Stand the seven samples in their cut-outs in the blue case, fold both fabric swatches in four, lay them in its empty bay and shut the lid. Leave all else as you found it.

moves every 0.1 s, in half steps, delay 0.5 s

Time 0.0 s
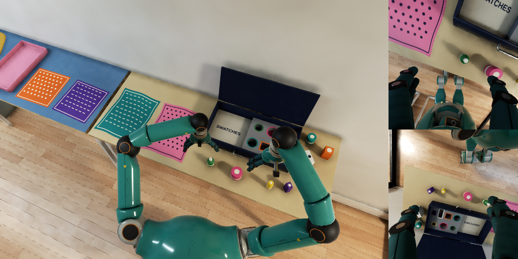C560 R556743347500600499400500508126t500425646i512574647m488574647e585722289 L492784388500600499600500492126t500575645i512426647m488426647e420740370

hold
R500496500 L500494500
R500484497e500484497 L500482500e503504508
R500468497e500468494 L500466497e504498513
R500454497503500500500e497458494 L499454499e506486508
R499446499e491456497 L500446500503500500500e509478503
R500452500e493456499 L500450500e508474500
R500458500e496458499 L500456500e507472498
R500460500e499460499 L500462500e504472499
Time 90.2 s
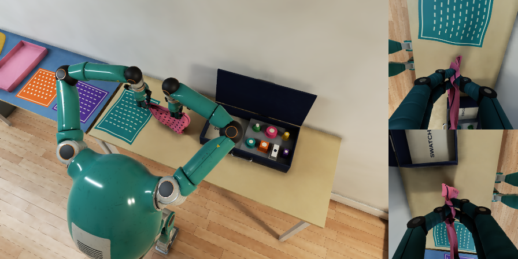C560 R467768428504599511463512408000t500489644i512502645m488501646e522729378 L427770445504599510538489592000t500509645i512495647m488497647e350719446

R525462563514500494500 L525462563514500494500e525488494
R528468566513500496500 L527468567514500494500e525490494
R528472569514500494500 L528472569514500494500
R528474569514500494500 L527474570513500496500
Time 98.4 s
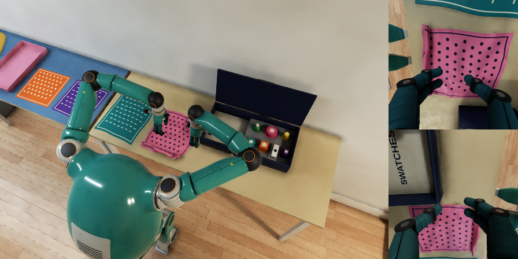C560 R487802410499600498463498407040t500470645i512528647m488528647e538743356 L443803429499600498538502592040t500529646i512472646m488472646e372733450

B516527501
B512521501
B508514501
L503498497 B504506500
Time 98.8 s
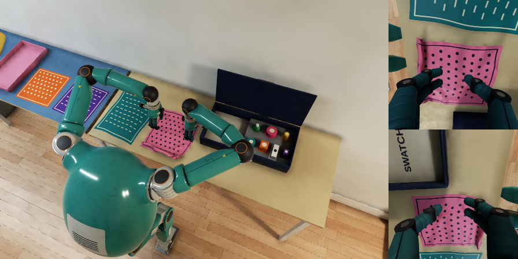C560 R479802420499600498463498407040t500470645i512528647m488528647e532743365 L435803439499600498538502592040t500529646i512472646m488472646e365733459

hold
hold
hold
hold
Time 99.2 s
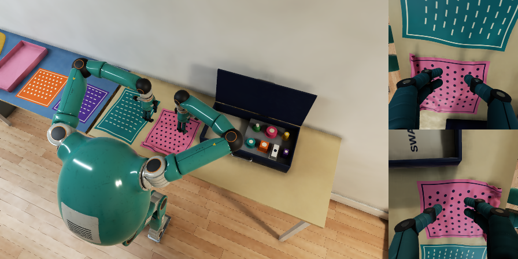C560 R471802431499600498463498407040t500470645i512528647m488528647e524743377 L427804449499600498538503593040t500529646i512472646m488472646e356733470

hold
hold
hold
R501524484 L501524484
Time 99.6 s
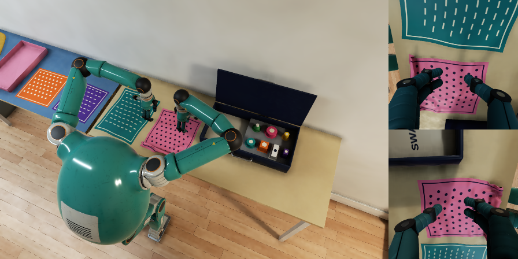C560 R471802431499600498463498407040t500470645i512528647m488528647e523743378 L427803449499600498538502593040t500529646i512472646m488472646e356733471

R501552467500502500500 L504552470500502500500
R503568456500504500500 L505570460500504500500
R503572453500504500500 L505572457500504500500
R502564466500504500500 L502564469
R501550482 L503550483
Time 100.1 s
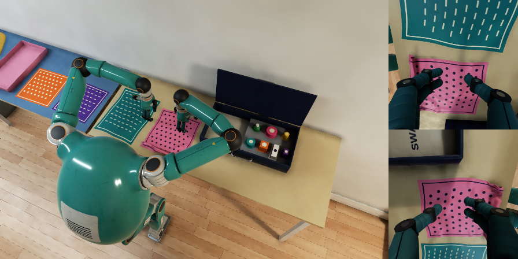C560 R471802431499600498463498407040t500470645i512528647m488528647e523743378 L427803450499600498538502593040t500529646i512472646m488472646e356733471

R500540492 L501540493
R500534497t500504500i500495500m500496500 L500534497t500495500i500504500m500504500
R500524500t500505500i500494500m500495500 L499524499
R500512500m500495500 L500512500t500495500i500505500m500504500
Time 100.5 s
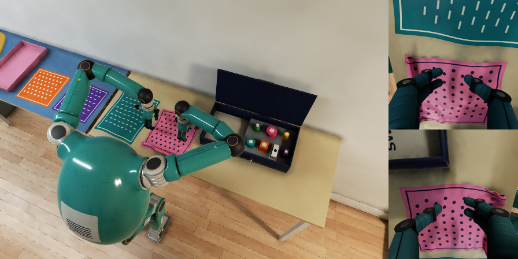C560 R471815422500600498461498408040t500470645i512528647m488528647e525748373 L427817442499600498540502592040t500529646i512472646m488472646e361739471

Rt500505500i500494500m500495500 Lt500495500i500505500m500504500
Rt500505500i500495500m500495500 Lt500495500m500504500
Ri500495500m500495500 Lt500495500i500504500m500504500
Rt500505500i500495500m500495500 Lt500495500i500504500m500504500
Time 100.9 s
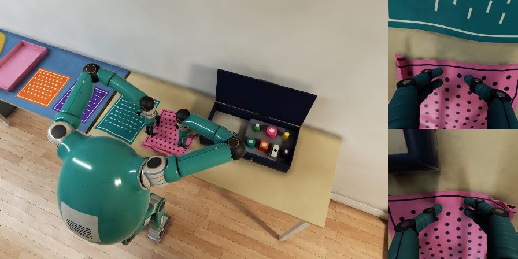C560 R471826420499600498460498408037t500472645i512526647m488527647e526753372 L427827439499600498540502592037t500528646i512474646m488474646e364745472

Rt500504500i500495500m500495500 Lt500496500i500504500m500504500
Rt500505500i500496500m500496500 Lt500496500i500504500m500504500
Rt500504500i500496500m500496500 Lt500496500i500504500m500504500
Rt500505500i500496500m500496500 Li500504501m500504501
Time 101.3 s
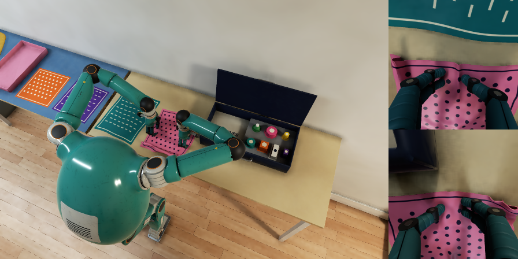C560 R471826420499600498460498408027t500477645i512521646m488522646e526753372 L428827439499600499540502592028t500523645i512478646m488478646e364745472

Rt500504500i500496500m500496500 Lt500497501i500504501m500504501
Rt500505500i500496500m500496500 Lt500497501i500504501m500504501
Rt500504500i500496500m500496500 L499506501t500496500i500505500m500505500
Rt500504500i500496500m500496500 Lt500495500i500505500m500506500
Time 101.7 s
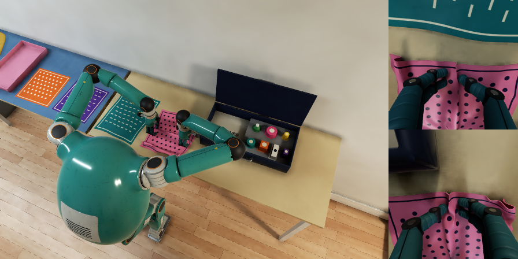C560 R471826420500600498460498408017t500482645i512515646m488516646e526753372 L428827439499600498540502592017t500517645i512483646m488483646e364745472

Rt500504500m500496500 Lt500495500i500505500m500506500
Rt500504500i500496500m500496500 Li500504500m500505500
Rt500505500m500496500 Lt500496500i500505500m500505500
Rt500505500i500496500m500496500 Lt500501500i500505500m500506500
